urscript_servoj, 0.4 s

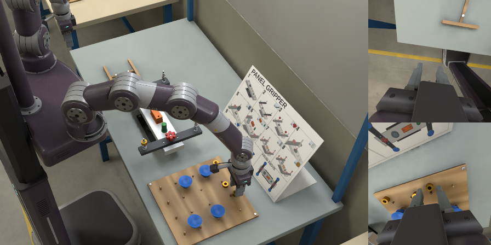R joints 42 67 17 59 0 38 -25, 431 -527 41, 0 0 -100, -30 -95 0, 36. L joints 48 9 44 107 0 20 -60, 261 408 168, 0 0 -100, -21 -98 0, 37. Torso joints 817. Base. Camera -271 -1192 1448, 39 54 -74, 82 -58 0
servoj([0.7411, 1.1625, 0.2930, 1.0217, 0.0056, 0.6666, -0.4362]) # right
rq_move(157) # right
servoj([0.8302, 0.1558, 0.7753, 1.8665, -0.0045, 0.3419, -1.0395]) # left
rq_move(155) # left
set_torso([0.817])
set_base([0.000, 0.000, 0.0000])

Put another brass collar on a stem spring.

servoj([0.7370, 1.2352, 0.2927, 0.9733, -0.0071, 0.6347, -0.4220]) # right
servoj([0.8309, 0.1584, 0.7766, 1.8651, -0.0043, 0.3406, -1.0403]) # left
